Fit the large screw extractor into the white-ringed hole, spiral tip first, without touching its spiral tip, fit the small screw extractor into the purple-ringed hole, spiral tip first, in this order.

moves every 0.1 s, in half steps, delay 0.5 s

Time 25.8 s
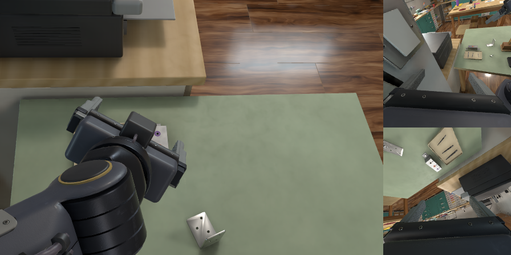C558 R497624325510565575409477533110e432567233 L376608342572550548538529412110e289571250

hold
R493506509502502500500
R483514524504506499460
R474526541508510497460
R469538550514514498460
R464550556516518500500
R462558555514524502460
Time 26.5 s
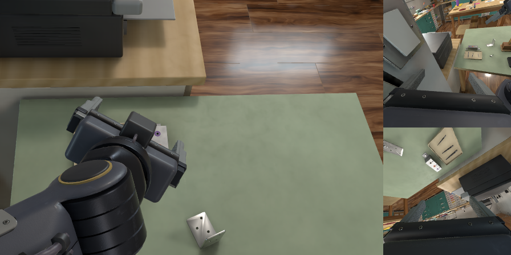C558 R496625326511565575409476533110e432567233 L376608342572551548538529412110e289571250

R463566551510530503460
R465570548505532507460
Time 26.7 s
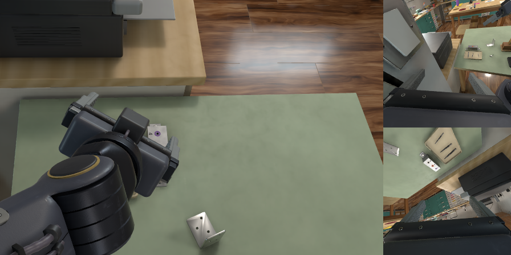C558 R494627330514562577410476536110e432567233 L376608342572551548538529412110e289571250

R470570542497534510473
R477566533490534511500
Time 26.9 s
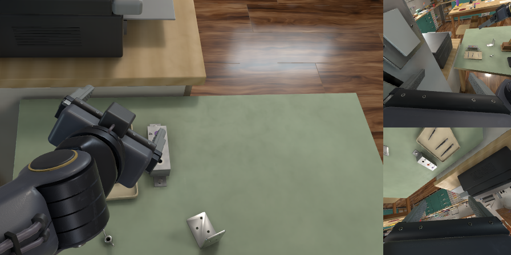C558 R490632336519558579412474540090e435567233 L376608342572551548538529412110e289571250

R478568527484538512500
R481566524478538513500
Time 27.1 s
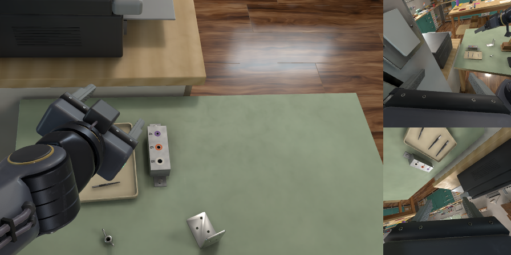C558 R486639342527555579417471548061e441567235 L376608342572551548538529412110e289571250

R483568518470540514500
R484572514464544515500
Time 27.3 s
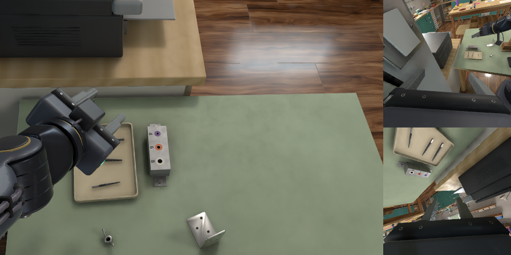C558 R483647347534557575425469558034e448566242 L376608342572551548538529412110e289571250

R487568508462542513500
R489564505464538511500
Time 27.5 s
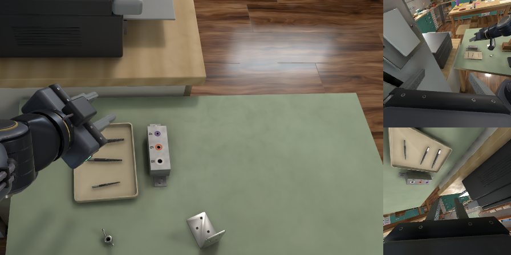C558 R481654350541562567435469569034e452564254 L376608342572551548538529412110e289571250

R494550499471530508500 L498498498
R498536498477522505500
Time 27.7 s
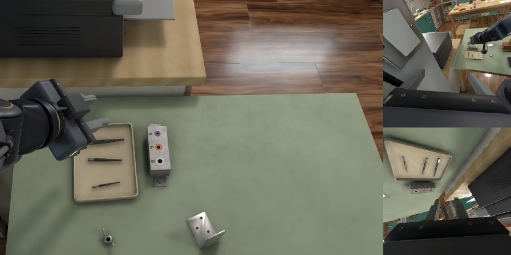C558 R479662352547571552448474581034e458565266 L376608342572551548538529412110e289571250

R503520496488512502500
hold
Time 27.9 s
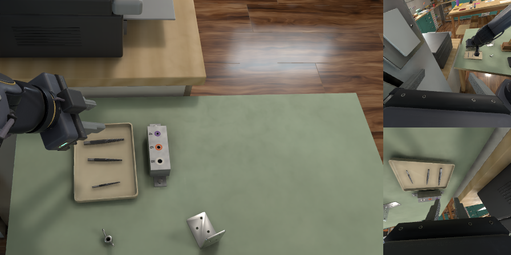C558 R477670353550580534463485592034e462568279 L376608342572551548538529412110e289571250

hold
hold
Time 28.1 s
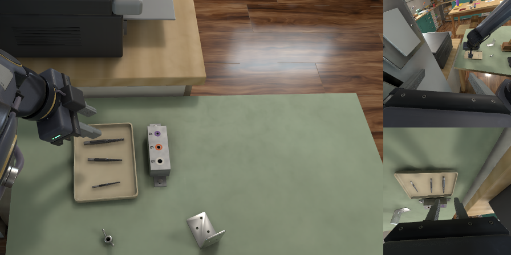C558 R477676353550584518475495597034e464572289 L376608343572551548538529412110e289571250

hold
hold
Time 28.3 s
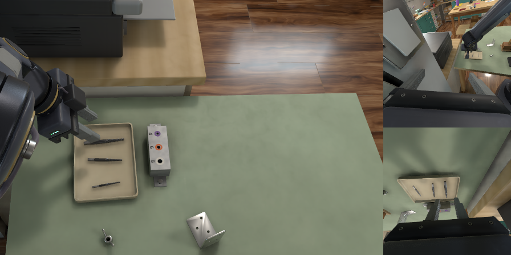C558 R477678353550586510480500598034e465574293 L376608343572551548538529412110e289571250

hold
hold
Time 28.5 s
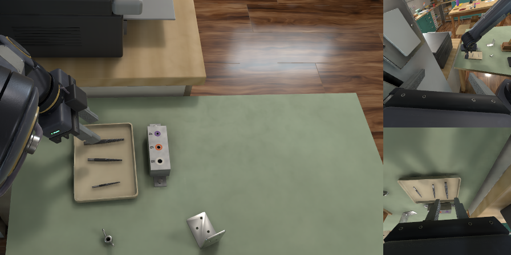C558 R477678353550586510480500598034e465574293 L376608342572551548538529412110e289571250

hold
R500522498500500500488
R500546498
R500550498
R498538498
R498522498
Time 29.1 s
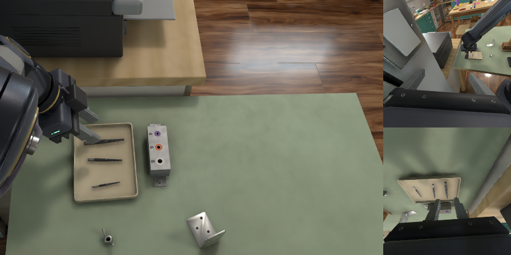C558 R477678353550586511480500598034e465574293 L376608342572551548538529412110e289571250

R500510498
hold
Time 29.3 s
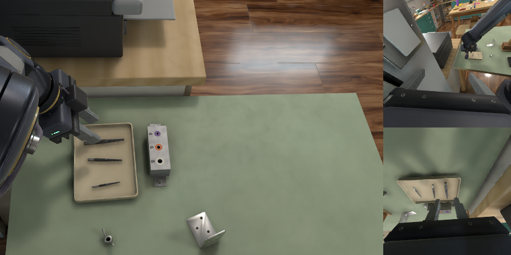C558 R477682353550586510480500598034e466576297 L376608342572551548538529412110e289571250

hold
hold
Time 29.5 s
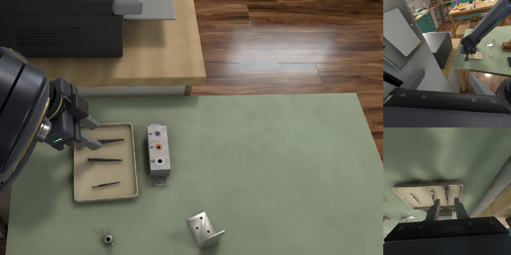C558 R477687353550586510480500598030e466577300 L376608343572551548538529412110e289571250

R498498500500500500478
hold
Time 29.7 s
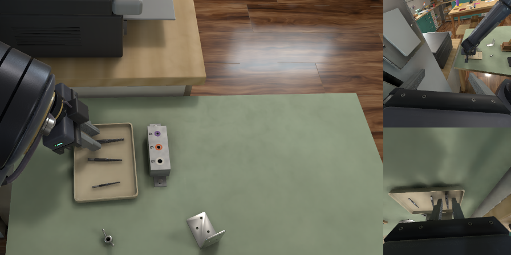C558 R477689353550586510480500598022e466578301 L376608342572551548538529412110e289571250

hold
hold
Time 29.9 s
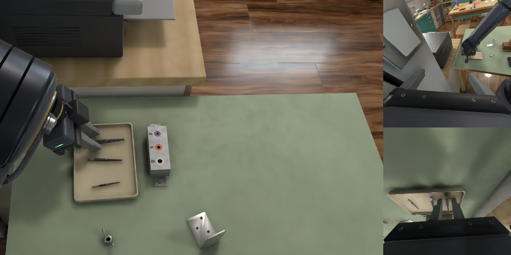C558 R477689353550586510480500598022e466578301 L376608342572551548538529412110e289571250

hold
hold
hold
